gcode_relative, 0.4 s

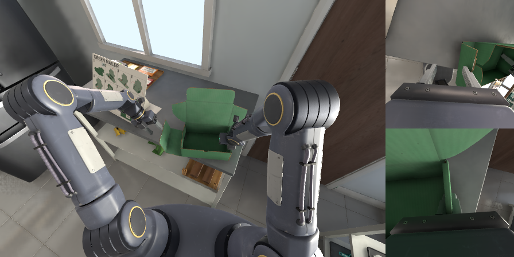R 508 -107 23, 41 1 -91, 4 -100 1, 9. L 494 262 72, 2 -45 -89, 4 -89 45, 64. Base. Head 8 52. Camera 48 12 705, 61 9 -79, 14 -99 0

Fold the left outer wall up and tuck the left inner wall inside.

T1 G91 G1 X0.0 Y0.0 Z0.0 A0.0 B0.0 C0.0 S0.0
T2 G91 G1 X2.8 Y-58.9 Z25.8 A0.0 B0.0 C0.0 S64.7
